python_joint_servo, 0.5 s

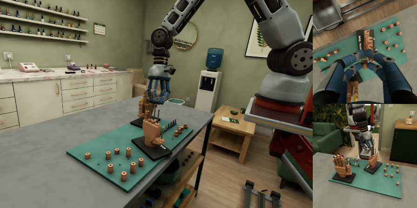R joints -27 35 112 21 36 -58, 612 279 218, -12 17 -98, 38 92 11, 0, tips 18 -7 146, 18 6 146, -18 13 146, -18 -14 147. Torso joints 557. Camera 269 859 412, 49 -82 -30, -84 -53 9
arm.servo_j([-0.479, 0.619, 1.957, 0.358, 0.630, -1.011])
arm.gripper.move(0.000)
arm.move_thumb(0.018, -0.007, 0.146)
arm.move_index(0.018, 0.006, 0.146)
arm.move_middle(-0.018, 0.013, 0.146)
arm.move_ring(-0.018, -0.014, 0.147)
torso.move(0.557)

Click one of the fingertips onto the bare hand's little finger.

arm.servo_j([-0.489, 0.624, 1.918, 0.332, 0.666, -1.013])
arm.move_thumb(0.018, -0.005, 0.145)
arm.move_index(0.018, 0.002, 0.145)
arm.move_middle(-0.018, 0.008, 0.144)
arm.move_ring(-0.018, -0.008, 0.145)
